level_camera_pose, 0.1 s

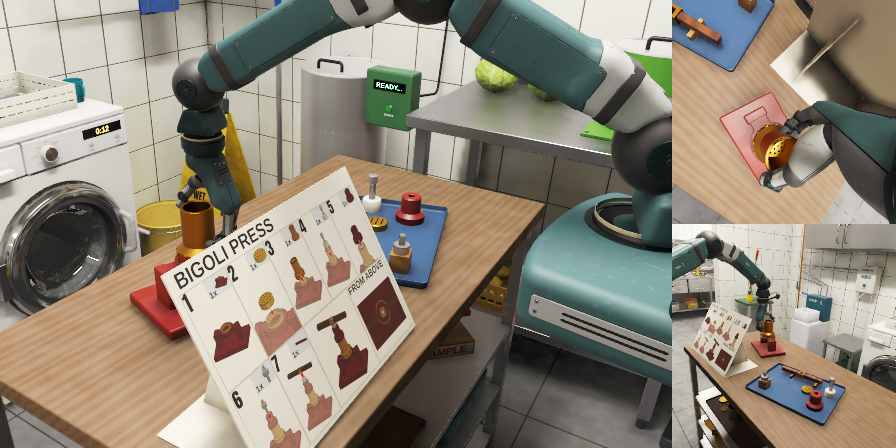R -211 461 939, -52 80 30, 69 60 -40, 67, tips 15 5 124, 22 87 125, 4 88 125. Base. Camera 617, 1 44 90, 100 -3 0
R447615485448580530569560460067t500500500i500500500m500500500 B500500500

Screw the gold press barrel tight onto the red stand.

R447616484460580544554560441052t500514500i499492500m500495499
